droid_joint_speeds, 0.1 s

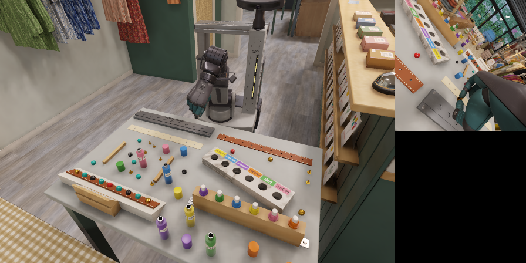R joints -12 135 78 -20 -101 4, 539 45 82, -3 -20 -98, 99 -10 0, 0, tips 17 37 104, 19 57 103, 7 33 73, -8 29 66, -17 31 58. Torso joints 244. Base. Camera 1221 309 581, -73 -29 -62, -34 94 -5

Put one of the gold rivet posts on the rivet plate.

[-0.02, -0.03, -0.019, -0.01, 0.03, 0.02, 1.00, 0.000, 0.000, 0.000, 0.000, 0.000, 0.000, 0.000, 0.000, 0.000, 0.000, 0.000, 0.000, 0.000, 0.000, 0.000, 0.016, 0.000, 0.000, 0.00]
